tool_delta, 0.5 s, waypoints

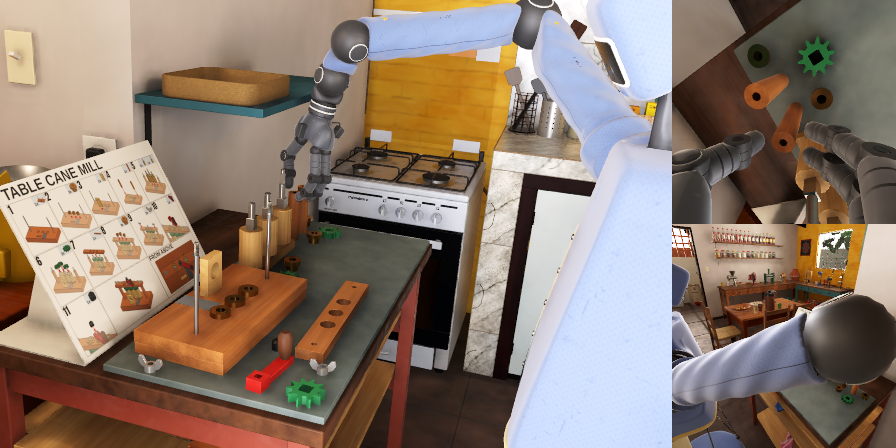R -62 431 1545, -25 97 5, 63 20 -75, 42, tips 0 -33 176, 15 32 178, -15 32 178. Base. Camera 573, 2 32 95, 100 -6 0

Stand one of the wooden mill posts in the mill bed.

R501501530500500500501t500500500i500500500m500500500 B500500500
